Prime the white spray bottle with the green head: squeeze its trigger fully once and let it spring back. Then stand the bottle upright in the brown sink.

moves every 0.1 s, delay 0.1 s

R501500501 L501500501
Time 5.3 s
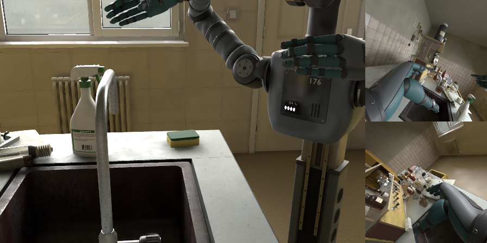C519 R467511487442536427425511565096t515488623i521606624m504606625r487607622l472604602e516518567 L554529425416526548555539574096t515512623i521394624m504394625r487393622l472396602e636587406

R500501501502500500500
R499503501506500499500
R496506502510500497500
R494508502513500496500
R493509502515499496500
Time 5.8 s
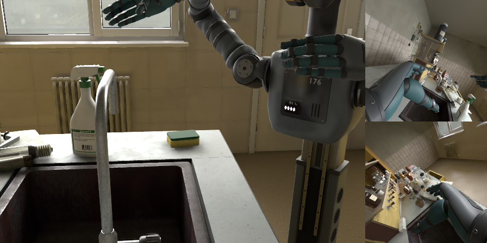C519 R465513488444546431425506566096t515488623i521606624m504606625r487607622l472604602e517516566 L554529425416526548555539574096t515512623i521394624m504394625r487393622l472396602e636587406

R493510502517499496500
R493510502517500495500
R493511502517500495500
R492511502517500496500
R492511502517500496500
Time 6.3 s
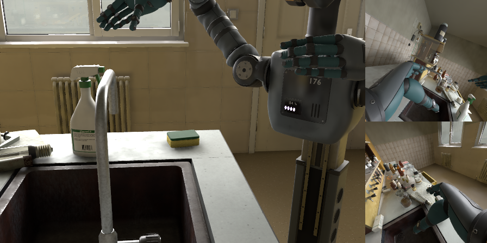C519 R461520489450570449424492565096t515488623i521606624m504606625r487607622l472604602e518511560 L554529425416526548555539574096t515512623i521394624m504394625r487393622l472396602e636587406

R492511502517499495500
R492510502517499495500
R492510502517500496500
R492511502517500496500e493495482
R492511502516500496500e488500483
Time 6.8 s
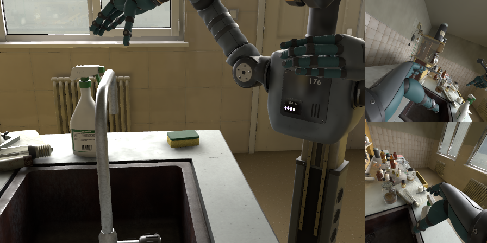C519 R456527491457587475422478559096t515488623i521606624m504606625r487607622l472604602e517505552 L554529425416526548555539574096t515512623i521394624m504394625r487393622l472396602e636587406

R492511503516499495500e489500483
R491511503517499495500
R492511502517500496500
R492511503517500496500e494498480
R492511503517499496500e489503482
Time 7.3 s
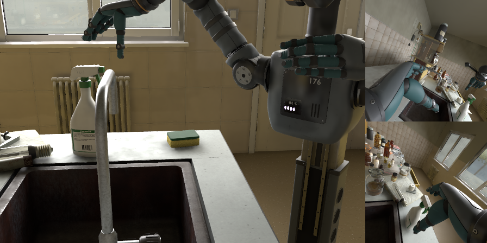C519 R451534493466594504419468550096t515488623i521606624m504606625r487607622l472604602e513504543 L554529425416526548555539574096t515512623i521394624m504394625r487393622l472396602e636587406

R491512503517499496500e489504482
R491512504517500496500e492502480
R491511504517500496500e492503480
R492510505517500495500e489506482
R491511505517499495500e490507483
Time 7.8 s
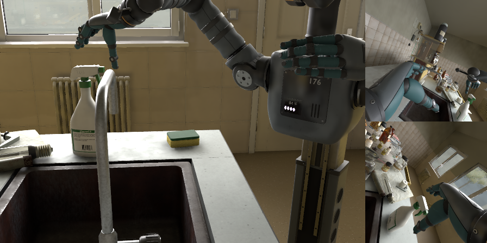C519 R446540496474590535416461537096t515488623i521606624m504606625r487607622l472604602e508505533 L554529425416526548555539574096t515512623i521394624m504394625r487393622l472396602e636587406

R491511506516499496500e493506483
R492510506515500496500e493507484
R493507506514500497500e490509488
R494506505511499497500e491508491
R496505505508500498500
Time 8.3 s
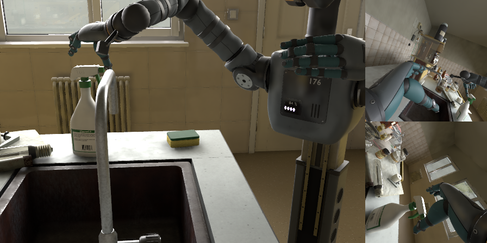C519 R441545499481578559412459525096t515488623i521606624m504606625r487607622l472604602e504509526 L554529425416526548555539574096t515512623i521394624m504394625r487393622l472396602e636586406

R498503504505500499500
hold
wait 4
R502499501
hold
hold
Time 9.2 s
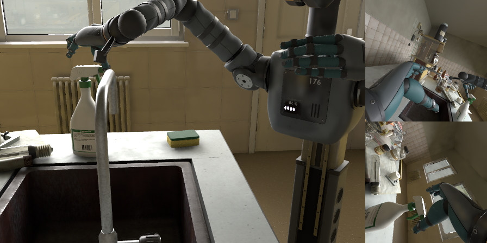C519 R440546501482575564411459522096t515488623i521606624m504606625r487607622l472604602e503510524 L554529425416526548555539574096t515512623i521394624m504394625r487393622l472396602e636587406

hold
Rt500499499i500502499
Rt500492497i500509496m500505498r500502499
Rt499485492i500515491m500514492r500509495l499505497
Rt501480487i500521485m500516489r500515490l499511492
Rt500485488i500515488m500514488r500517488l498517485
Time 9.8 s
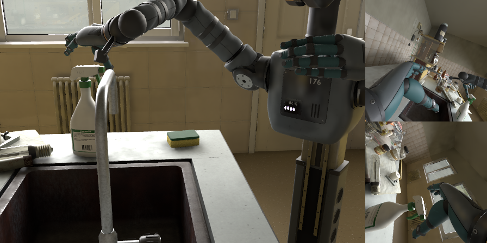C519 R440546501482575564411459522096t515477618i521616619m504616620r487613618l471607600e503510524 L554529425416526548555539574096t515512623i521394624m504394625r487393622l472396602e636587406

Ri500510491m500509492r500511492l499513488
Rt500496495m500508494r500508493
Rr500505495l499504495
Rt500501500i500499501m500500501r500501499l500501499
R501501502500499500500t500504505i500495505m500495505r500496504l502495505
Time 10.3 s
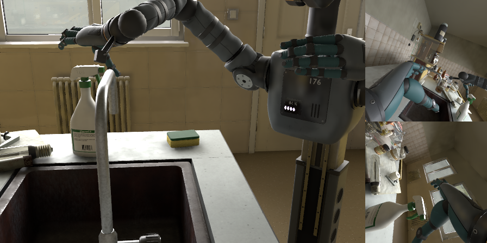C519 R440546501482575564411459522096t515464606i521630607m504630609r487629605l470623586e503510524 L554529425416526548555539574096t515512623i521394624m504394625r487393622l472396602e636587406

R500503504500498500500m500494505r500496504
R498505506500496500500t500504504i500494505m500494505r500495504l501496504
R497507508500496500500t500504502i500493505m500494504r500495504l500497503
R497509509500496500500t500504502i500493505m500494504r500495504l500497503
R496511510500495500500i500494504m500494504r500495504l500497503
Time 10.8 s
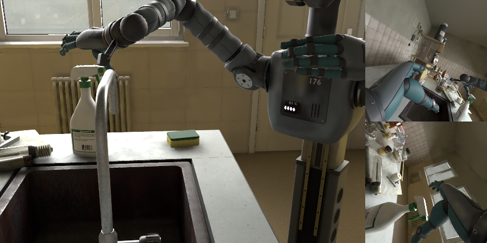C519 R439549503478575563410460517096t515470612i521620615m504621616r487622612l471617593e502511528 L554529425416526548555539574096t515512623i521394624m504394625r487393622l472396602e636587406

R496511510500495500500t500502502i500494504m500495504r500495504l500496503
R496511510500496500500t500502501i500494503m500495503r500495504l500496504
R496511510500496501500t500502501i500494503m500494503r500494504l500496504
R497511510500497500500t500503502i500495503m500494503r500493504l500495504
R498510509499498500500t500504503m500495503r500493503
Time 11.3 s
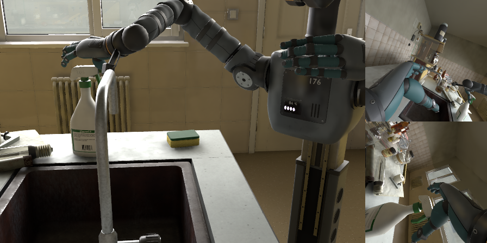C519 R436555508473575561409459510096t515474615i521611621m504612622r488614618l471611598e501514536 L554529425416526548555539574096t515512623i521394624m504394625r487393622l472396602e636587406

R498508508500498500500t500505503i500496503m500496503r500494503l500495504
R499507507t500505503i500495503m500495502r500495502l500494503
R499505505t500505503i500495502m500495501r500495501
R499503504t500505503i500495502m500495500r500495500l500500501
R500502503t500506503i500496501m500495500r500496500l500502499
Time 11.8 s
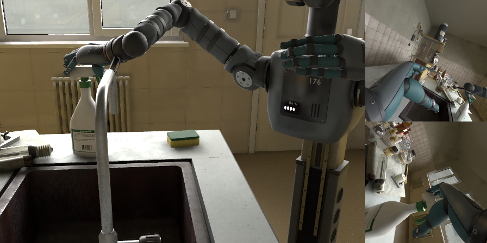C519 R434559512472575560409460508096t515482620i521602625m504604625r488604622l472601604e500516540 L554529425416526548555539574096t515512623i521394624m504394625r487393622l472396602e636587406

R501502503t500506503i500502500m500495500r500496500
Rt500506502m500495500r500495500l500505497
R501500502t500505502m500495500
Rt500506501m500495500r500496500
R501500501t500506501m500499500r500495500
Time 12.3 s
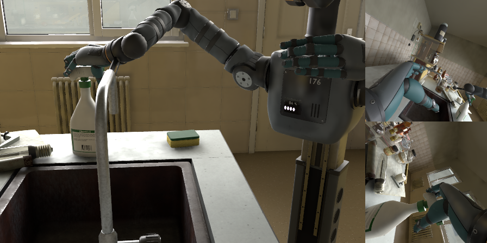C519 R433560513472575560409460508094t515491624i521603625m504597625r488597622l472607600e500517541 L554529425416526548555539574096t515512623i521394624m504394625r487393622l472396602e636587406

R501500501t500502501r500499500e497504500
R500500501t500515504i500493502m500496500l500499500e497504500
Rt500527504i500486503m500491500l500499501
R500500501t501535502i499482503m500489499
R499500501i499486502m501488499r500495500
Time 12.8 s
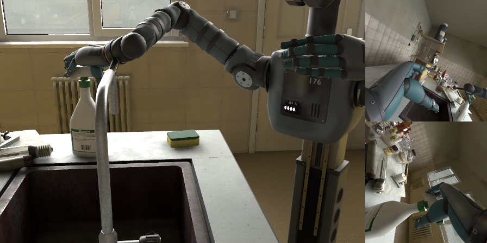C519 R433560513472575560409460508081t516500626i522598627m503595625r488595622l471607601e499518541 L554529425416526548555539574096t515512623i521394624m504394625r487393622l472396602e636587406

Rt498526500i499487502m501488500r500496500l501497502
R501498501t497523499i499488502m501487500r500495500
Rt496523498i499488501m501488499r500496500
Rm501489499l500499501
Rt495525498l500499501
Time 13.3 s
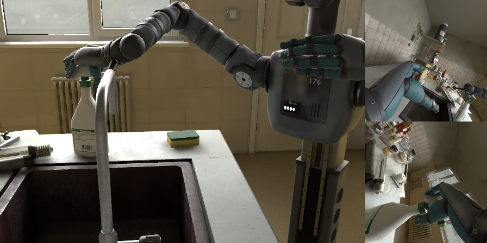C519 R432560513472574561409459508070t518505627i520591628m503590625r487592622l472604603e499518541 L554529425416526548555539574096t515512623i521394624m504394625r487393622l472396602e636587406

Rt496527497i500490500m501489499r500496500
hold
Rt496527498i500491500l500498501
hold
Rt496527498l500498501
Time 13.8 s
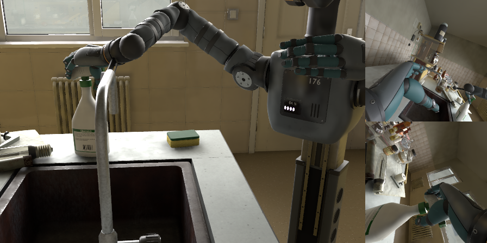C519 R432561513472575561409459508070t516505626i521590627m504590625r487591621l473600605e499518541 L554529425416526548555539574096t515512623i521394624m504394625r487393622l472396602e636587406

Rl500498501
R502497499l500498501
hold
Rt496527498l500498501
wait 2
R503497500t497519499i500495500m501492499r501498500
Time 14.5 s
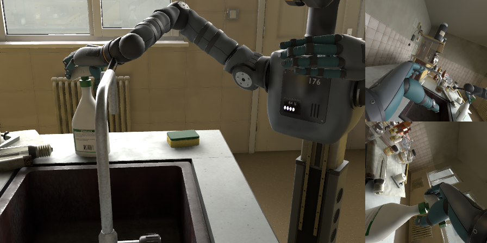C519 R432560513472575560409460508070t516504626i521589627m504590625r487591621l473595607e499518541 L554529425416526548555539574096t515512623i521394624m504394625r487393622l472396602e636587406

R504497500t499506500i500499500m500498500r500499500
R504497500t500499500i500501500m500501500r500501500l500501499
Ri500501500m500501500r500502500l500502499
R503498500t500504501i500500501m500501500r500502500l500503499
Rm499501500r500502500l499505498
